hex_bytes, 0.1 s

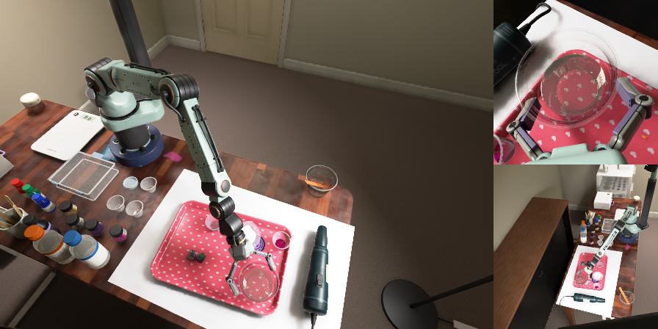R 30 663 160, 40 64 -65, -85 0 -52, 92. Camera 696, 1 79 62, 100 -1 0

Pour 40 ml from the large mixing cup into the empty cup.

800800800800800800000
